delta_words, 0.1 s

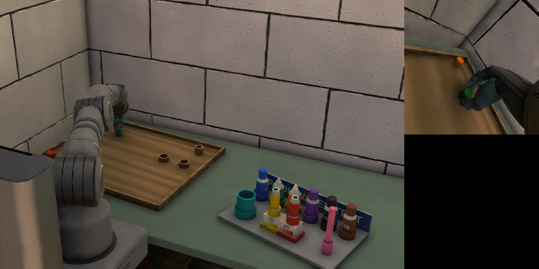R -267 800 1685, 0 99 11, -2 -11 99, 31, tips 13 18 104, 20 61 105, 6 62 105. Base. Camera 1692, 1 44 90, 100 -2 0

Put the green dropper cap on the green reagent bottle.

R down 4 close 4t500502500i500498500m500498500 B500500500
